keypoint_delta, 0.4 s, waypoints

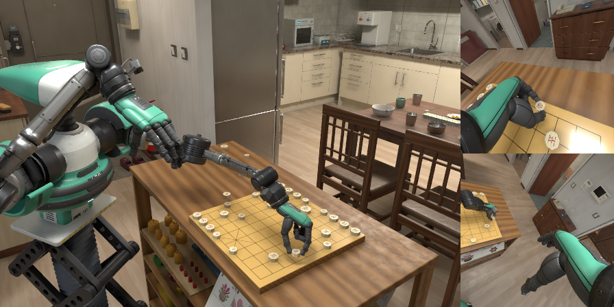R -164 323 740, 0 100 0, 93 0 -37, 96, tips 15 -12 123, 21 106 124, 4 106 125, -13 107 122, -28 104 102. L 177 683 876, -6 95 -31, -97 1 22, 11, tips 15 -28 124, 15 -63 126, 7 -45 65, -10 -42 58, -22 -41 52. Base. Camera 751, -1 40 92, 100 2 0

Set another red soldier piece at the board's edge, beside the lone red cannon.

R499499500500501500500501500 L502522502511500498489500502t500495499i500506499m500500500r500500500l501500500 B500500500
